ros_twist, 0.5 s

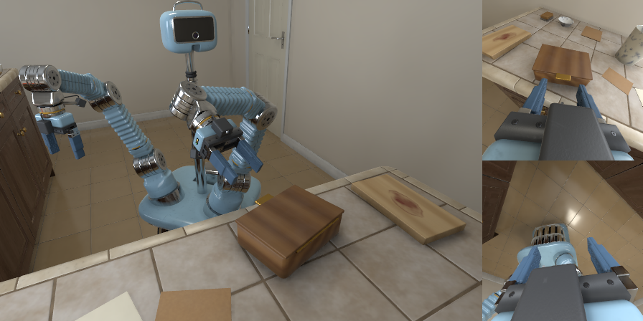R 424 -203 925, 0 0 -100, 0 -100 0, 94. L 495 405 1014, 42 78 -46, 88 -48 0, 60. Camera 975 576 1320, -82 -30 -48, -34 94 -1

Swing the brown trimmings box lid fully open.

right_twist: {linear: {x: 0.000, y: 0.000, z: 0.000}, angular: {x: 0.00, y: 0.00, z: 0.00}}
right_gripper: {position: 0.094}
left_twist: {linear: {x: 0.015, y: 0.024, z: -0.017}, angular: {x: 0.01, y: -0.02, z: 0.00}}
left_gripper: {position: 0.060}
